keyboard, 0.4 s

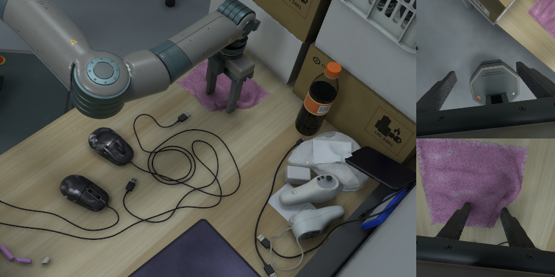R 164 1039 861, 3 100 -3, 66 -4 -75, 65. L 32 787 1215, 0 100 0, 3 0 -100, 128. Camera 1055, 10 81 57, 99 -13 0

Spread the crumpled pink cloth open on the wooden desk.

R> a10 w12 k1 l1 x19
